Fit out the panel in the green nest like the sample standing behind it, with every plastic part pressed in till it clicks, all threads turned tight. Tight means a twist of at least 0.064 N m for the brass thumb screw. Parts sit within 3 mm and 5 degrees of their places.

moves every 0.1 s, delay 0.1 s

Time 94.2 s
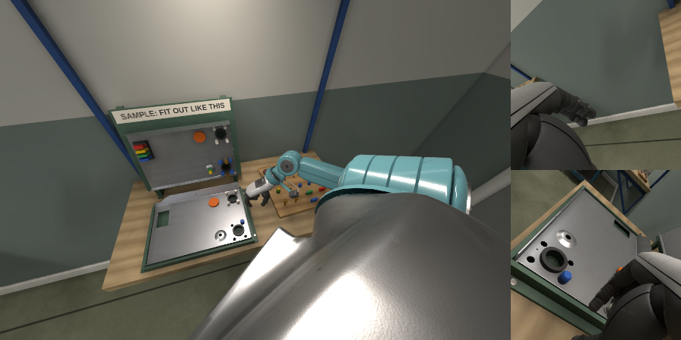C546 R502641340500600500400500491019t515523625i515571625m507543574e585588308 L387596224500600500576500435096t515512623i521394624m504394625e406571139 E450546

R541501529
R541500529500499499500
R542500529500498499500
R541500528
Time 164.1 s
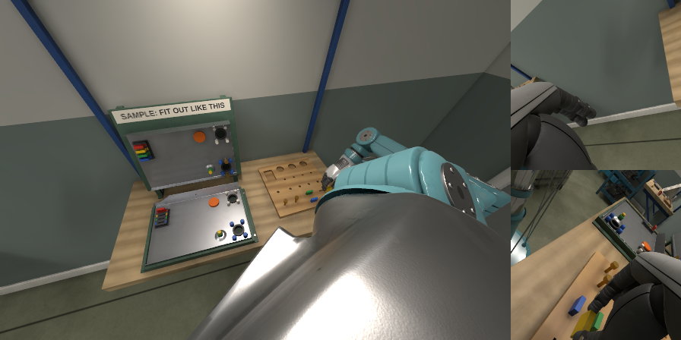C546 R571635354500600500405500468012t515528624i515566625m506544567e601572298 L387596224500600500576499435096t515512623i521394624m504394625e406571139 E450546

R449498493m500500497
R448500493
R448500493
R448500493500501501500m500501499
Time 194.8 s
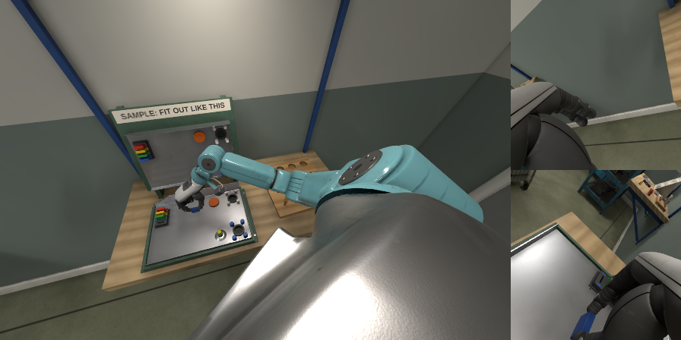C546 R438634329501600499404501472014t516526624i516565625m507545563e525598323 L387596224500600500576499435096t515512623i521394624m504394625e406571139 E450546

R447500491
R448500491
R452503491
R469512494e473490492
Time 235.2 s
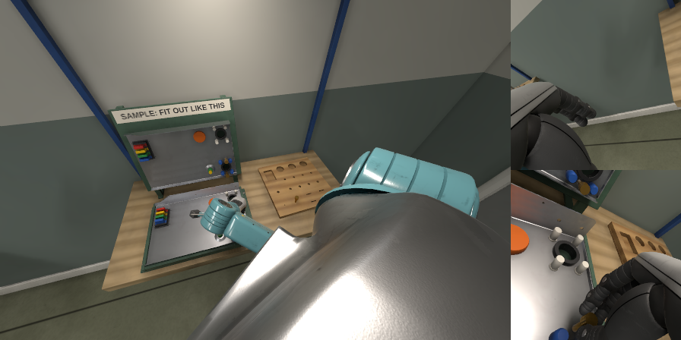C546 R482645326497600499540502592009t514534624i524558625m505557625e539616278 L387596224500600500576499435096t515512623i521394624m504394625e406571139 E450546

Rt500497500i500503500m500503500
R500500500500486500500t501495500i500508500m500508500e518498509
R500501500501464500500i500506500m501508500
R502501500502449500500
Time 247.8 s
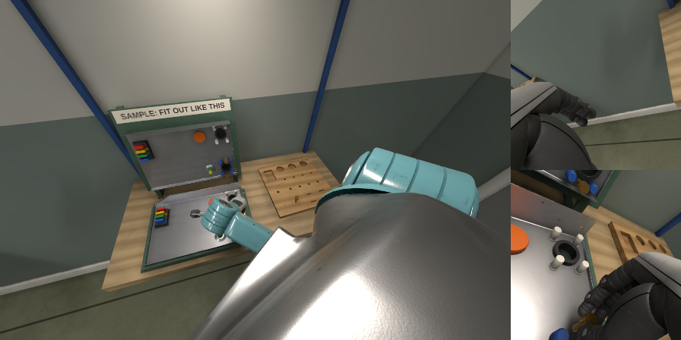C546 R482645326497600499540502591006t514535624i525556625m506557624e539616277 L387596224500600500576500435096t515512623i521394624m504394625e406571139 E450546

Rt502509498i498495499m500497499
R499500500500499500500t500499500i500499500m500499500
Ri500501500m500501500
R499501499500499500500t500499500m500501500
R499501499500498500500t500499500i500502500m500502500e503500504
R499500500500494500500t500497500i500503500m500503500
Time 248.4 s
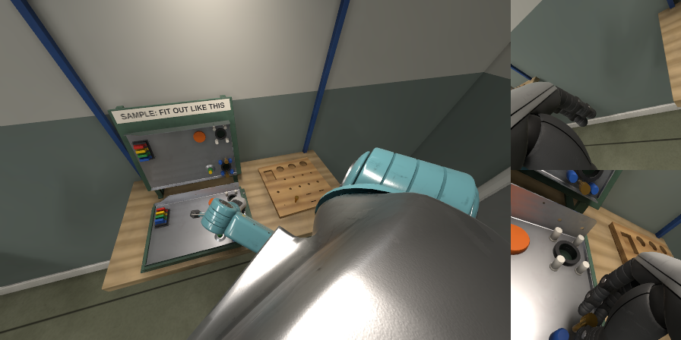C546 R481645326497600499539502592010t514533624i525558626m506558625e539616277 L387596224500600500576499435096t515512623i521394624m504394625e406571139 E450546

R500500500501475500500t501495500i500509499m500507500
R500500500501455500500i499508499m500507500
R502500500501446501500i499505500e562482535
R502500500501445501500i499501500m500501500
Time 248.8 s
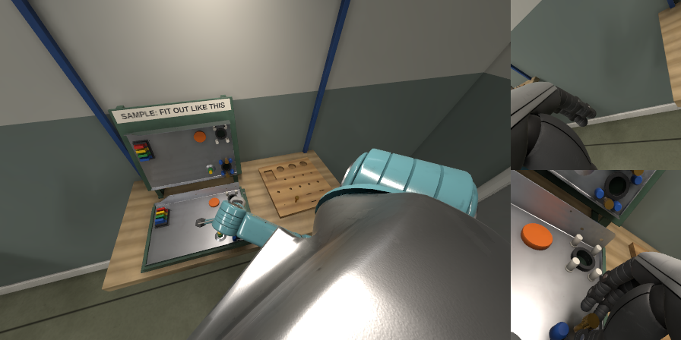C546 R482645326497600499505501600021t514529624i525565625m506565625e551614283 L387596224501600500576499435096t515512623i521394624m504394625e406571139 E450546

R501500500502444501500e556462553
R500500500502444501500
R500500500501444501500
R501500500500445501500
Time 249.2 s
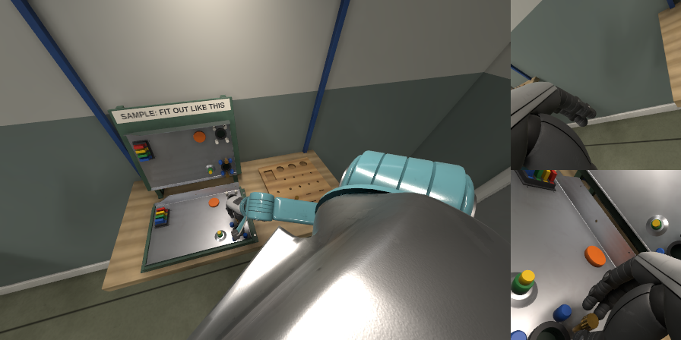C546 R482645326497600500430498571023t515528624i524566625m506566625e574600304 L387596224500600500576500435096t515512623i521394624m504394625e406571139 E450546

R501499501500450501500
R501499503501456501500
R501500503501459501500
R501500504501462501500
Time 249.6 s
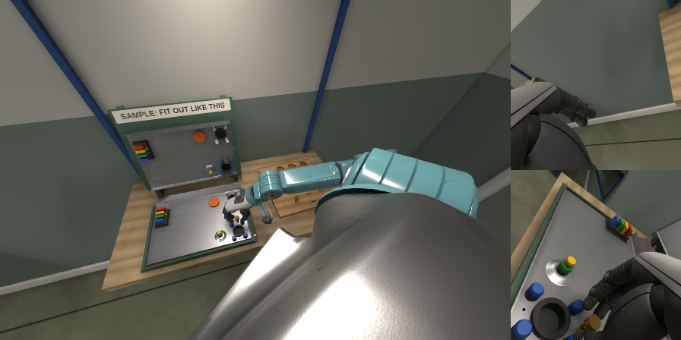C546 R482646325497600499400497504023t515528624i524566625m506566625e577577328 L387596224500600500576499435096t515512623i521394624m504394625e406571139 E450546

R500499504501463501500
R499499503501460500500
R499499501501453500500
R499499500501446501500
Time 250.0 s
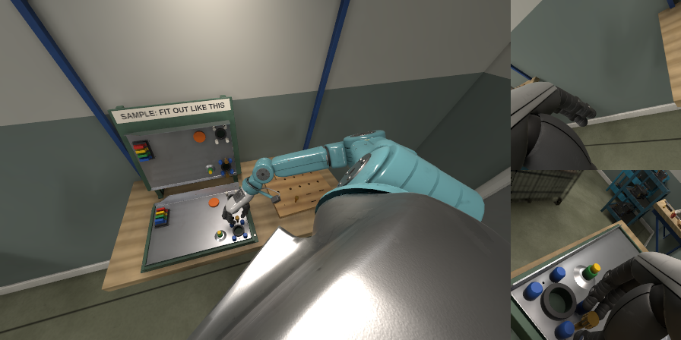C546 R482646327497600500414498449023t515528624i524566625m506566625e569573335 L387596224500600500576500435096t515512623i521394624m504394625e406571139 E450546

R499499500501444501500
R499500500501444501500
R499500500502444500500
R499500500502452500500
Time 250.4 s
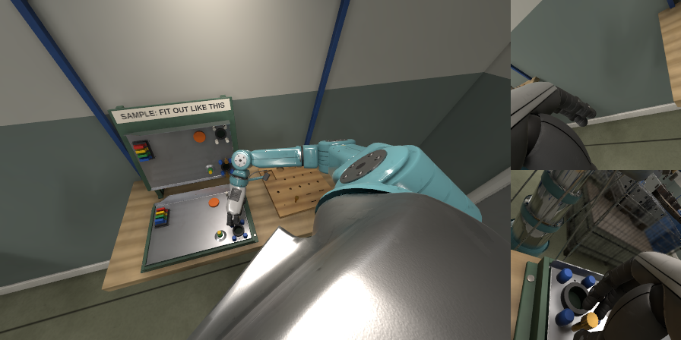C546 R482645327496600499477498403023t515528624i524566625m506566625e552580338 L387596224500600500576499435096t515512623i521394624m504394625e406571139 E450546

R499500501502474499500
R500500501501492499500
hold
hold
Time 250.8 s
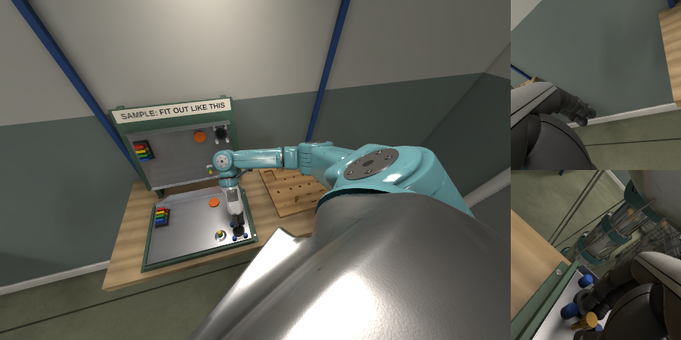C546 R482645327497600499521499402023t515528624i524566625m506566625e541582339 L387596224500600500576500435096t515512623i521394624m504394625e406571139 E450546

Rt500503500i500496500m500496500
Rt500504500
Ri500496500m500496500
Rt500503500i500496500m500496500
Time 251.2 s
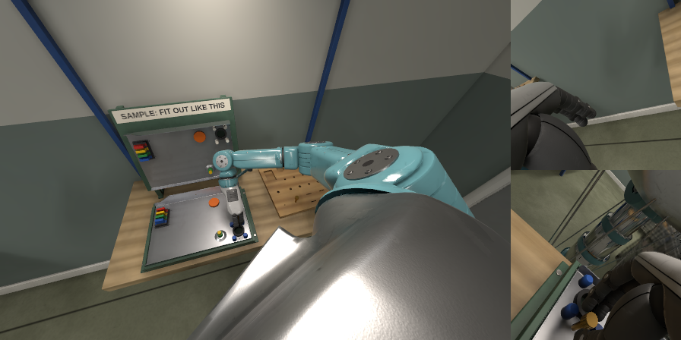C546 R482645327497600499521499402018t515530624i524563625m506563625e541582339 L387596224500600500576499435096t515512623i521394624m504394625e406571139 E450546

Rt500503500i500496500m501496500
Ri500496500m501496500
Rt500503500i500495500m500501500
Rt501500500i500499500m500499500
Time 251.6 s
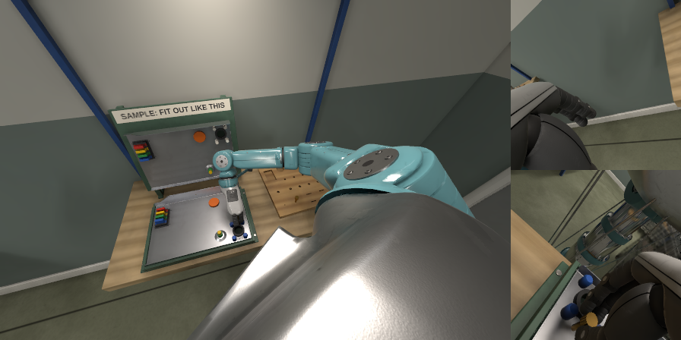C546 R482645327497600499521499402011t515534624i524559625m507560625e541582339 L387596224500600500576499435096t515512623i521394624m504394625e406571139 E450546

Rt501507498i499497498m499495498
Rt501512496i498495497m499493497
R500500500500509500500i499494498
R500500500499530500500m500494498e525495500
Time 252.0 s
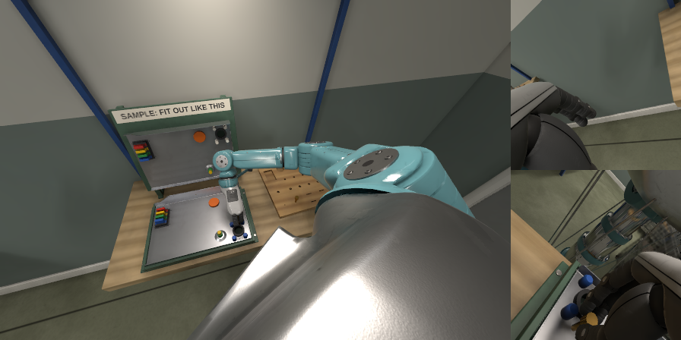C546 R482645327497600499521499402009t515535624i524558625m506559625e541582339 L387596224500600500576499435096t515512623i521394624m504394625e406571139 E450546

R501500499499548500500i499493498
R501500499498555500500t501511497
R501500499498556500500t501513496i498493497m500494497
R501501500498555499500t502515495i498492497m500493497
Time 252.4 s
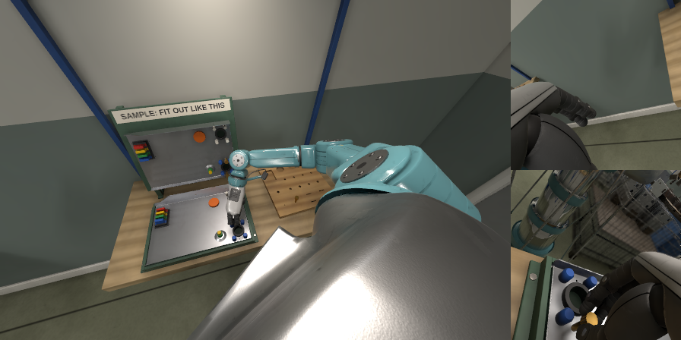C546 R482645327497600499462498408007t515535624i524558625m506558625e556579337 L387596224500600500576499435096t515512623i521394624m504394625e406571139 E450546

R501501500498553499500t502516494
R500501499499547500500
R500501498499542501500t502515495e522499488
R499500497498541501500e522520473
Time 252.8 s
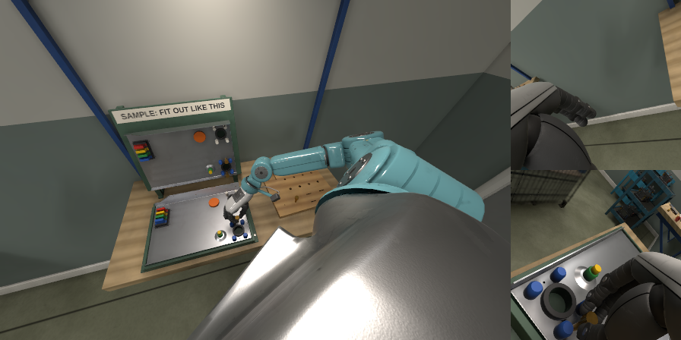C546 R482645327498600500406498467007t515536623i524558625m506558625e573573333 L387596224500600500576499435096t515512623i521394624m504394625e406571139 E450546

R499500497498543500500e519538459
R499501498498547500500
R499501499499552500500
R499500499499556499500
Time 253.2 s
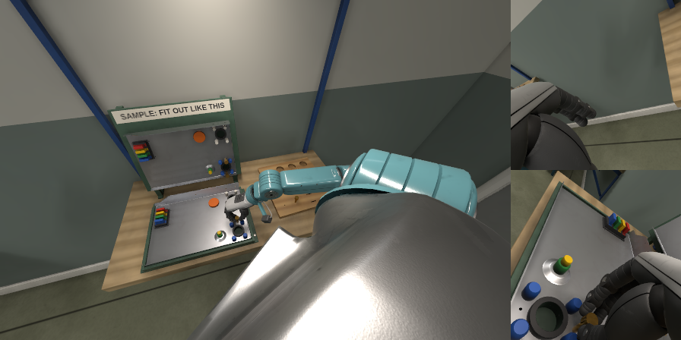C546 R482645326497600498403497523007t513535624i524557625m506558625e578585320 L387596224500600500576499435096t515512623i521394624m504394625e406571139 E450546

R499500500499557499500t504516494
R499501500499557499500
R499500500498557499500
R499501499498557499500e440526461
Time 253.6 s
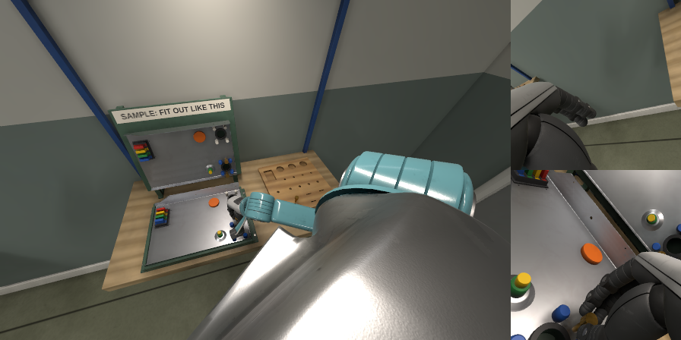C546 R482645326496600499460500592007t514535624i524557625m506557625e561611285 L387596224500600500576500435096t515512623i521394624m504394625e406571139 E450546

R498501500498557499500e440516482
R498500500498553498500
R498500499499533498500
R499500499500512499500
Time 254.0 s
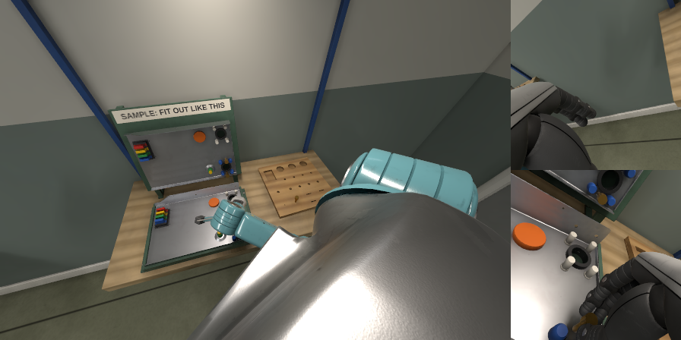C546 R482645326496600499536502593007t514535624i524557625m506557625e540616277 L387596224500600500576500435096t515512623i521394624m504394625e406571139 E450546

R499500499500502500500
hold
Rt503512496i499494498m500495498
Rt501504499i500498499m500498499
Rt500499500i500501500m500501500
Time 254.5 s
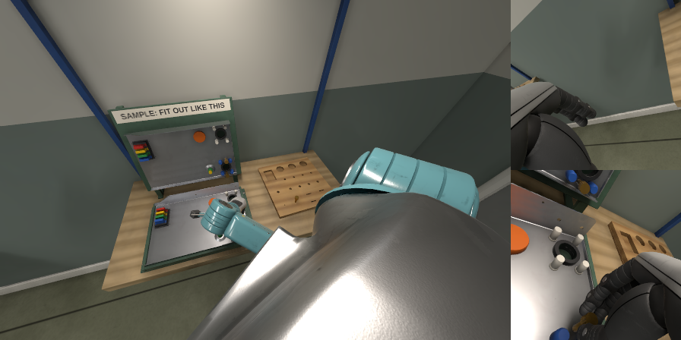C546 R482645326497600499540502591008t515535624i524558625m507558625e539616277 L387596224500600500576500435096t515512623i521394624m504394625e406571139 E450546

R499500500500499500500t500499500m500501500
R499500500500498500500t500498500i499502500m500502500e503500505
R499500500500498500500t500498500i500502500m500502500
R500500500500494500500t500495500i500506500m500506500
R500500500500475500500i500506500m500506500
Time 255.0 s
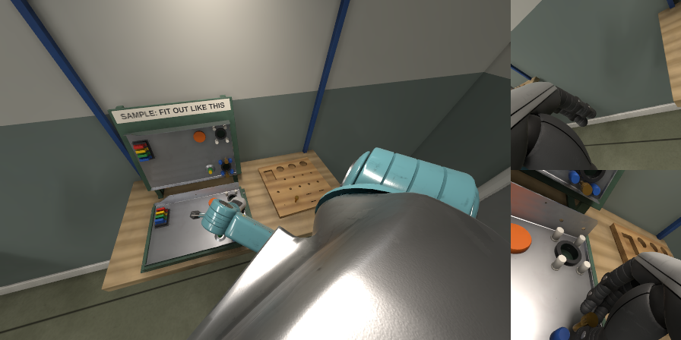C546 R481645326497600499538502593014t514532624i524560625m506561625e540616278 L387596224500600500576499435096t515512623i521394624m504394625e406571139 E450546

R501501500501456500500t501497500i500504500m500505500
R502500500502446501500m500502500e562482535
R501500500502444501500
R501500500501444501500m500499500
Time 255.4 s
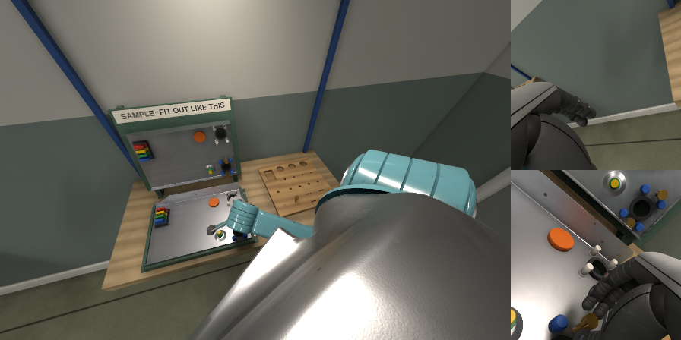C546 R481645326497600500464499593022t515529624i524565625m506567625e564609292 L387595224500600500576500435096t515512623i521394624m504394625e406571139 E450546

R501500500501444501500e546452560
R501500499501444501500t500499500
R501500500501445501500
R500499501501450501500
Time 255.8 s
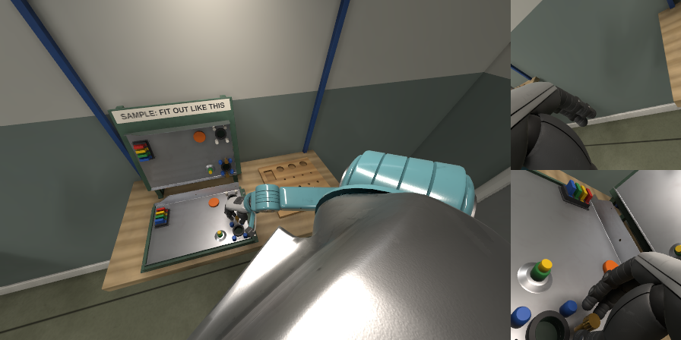C546 R482646326497600499411498546022t515528624i524565625m506566625e577594311 L387595224500600500576500435096t515512623i521394624m504394625e406571139 E450546

R501499502501456501500
R501500503500459500500
R501500504501461500500
R500499504501463501500
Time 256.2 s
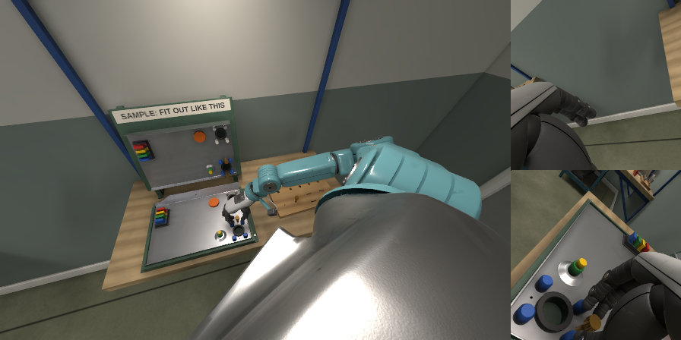C546 R482646326498600499402498482023t515528624i524565625m506566625e575574331 L387596224500600500576499435096t515512623i521394624m504394625e406571139 E450546

R500500502501460501500
R499500501501453501500
R499499500501447501500
R499498500501444500500
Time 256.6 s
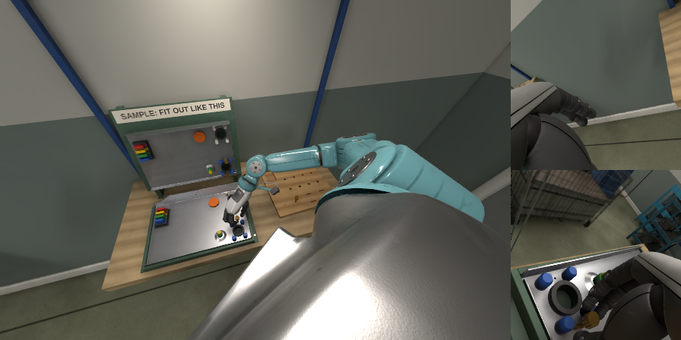C546 R482646327496600499440497420023t515528624i524565625m506566625e562576337 L387596224500600500576500435096t515512623i521394624m504394625e406571139 E450546

R499499500501443500500
R499500500502444500500
R499500500502453500500
R499500501502473500500
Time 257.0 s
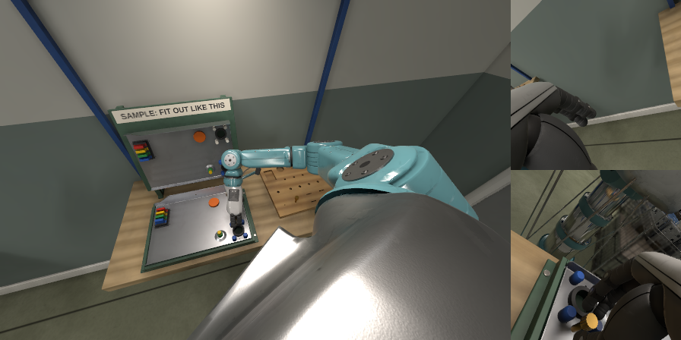C546 R482645327496600498507499400023t515528624i524565625m506566625e547581338 L387596224500600500576499435096t515512623i521394624m504394625e406571139 E450546

hold
hold
R500500500
Rt500503500i500496500m500496500
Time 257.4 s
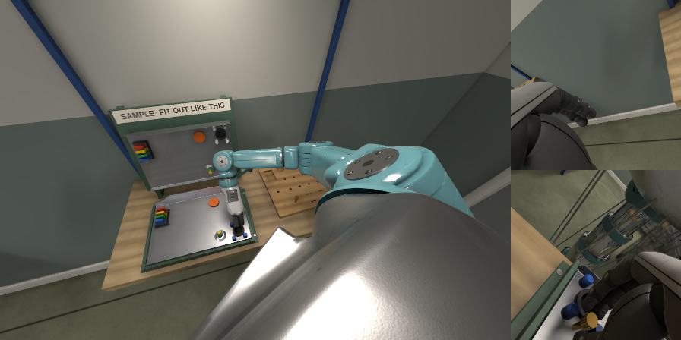C546 R482645327496600499521500402023t515528624i524565625m506566625e541582339 L387596224500600500576500435096t515512623i521394624m504394625e406571139 E450546

hold
Ri500496500m500495500
Rt500503500i500496500m500495500
Ri500496500m500495500
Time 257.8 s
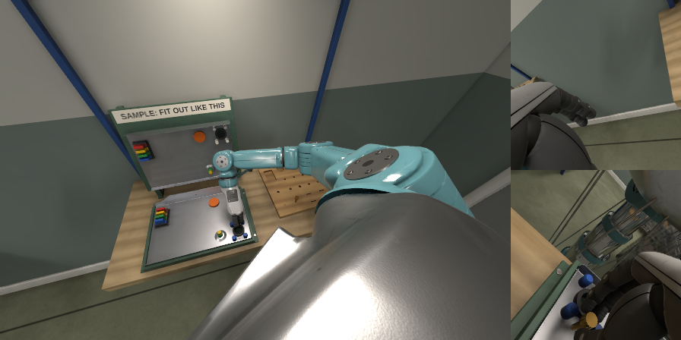C546 R482645327496600499521500402015t515531624i524561625m506561625e541582339 L387596224500600500576499435096t515512623i521394624m504394625e406571139 E450546

Rt500503500i500496500m500498500
Rt500503501m500501500
Ri500501500
Rt500503499i499497499m500496499
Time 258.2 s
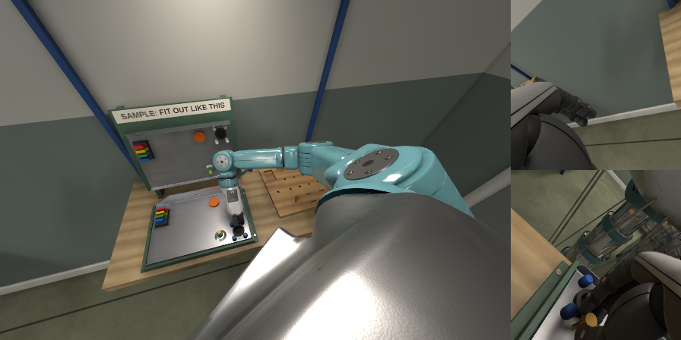C546 R482645327496600499521500402011t515534625i524559626m507560626e541582339 L387596224500600500576499435096t515512623i521394624m504394625e406571139 E450546

Rt501509496i498494498m499492497
Rt501513495i498491497m499490496
Rm499492496
R500500500499509500500t502513496i499491497m500493497
R500500500499530499500
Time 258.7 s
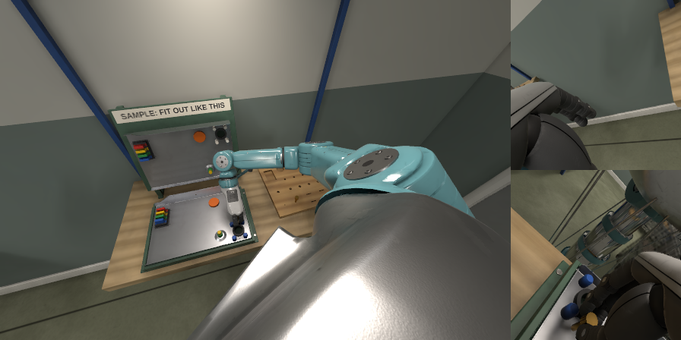C546 R482645327496600499520500402007t515535624i524557625m506557625e542582338 L387596224500600500576499435096t515512623i521394624m504394625e406571139 E450546

R501500500499548499500e540492498
R501500500498555500500t502514495
R501500500498556500500t502516494i497491497m500493497
R501500500498555500500
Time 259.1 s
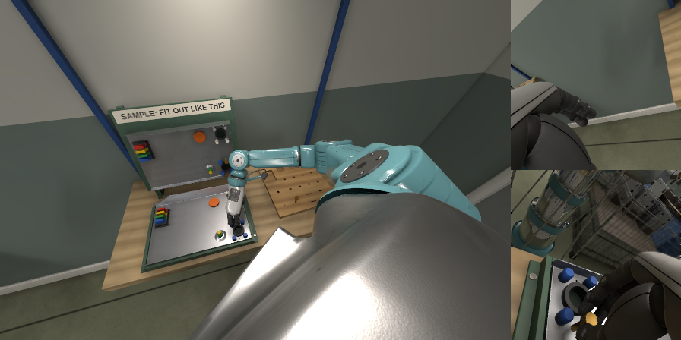C546 R482646327497600499462498408007t515535624i525557625m506557625e555579337 L387596224500600500576500435096t515512623i521394624m504394625e406571139 E450546

R501501499498553500500
R501501499498547500500t502515495
R501500498498542500500e522499488
R500500497498541500500e522520474
